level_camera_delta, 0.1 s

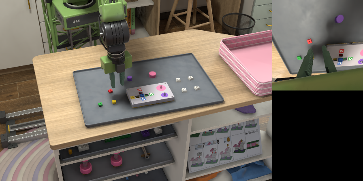R -76 956 1217, 1 100 -1, 91 0 42, 27. Base. Camera 1004, 0 63 78, 100 0 0

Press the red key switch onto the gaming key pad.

R472511511500491501500 B500500500
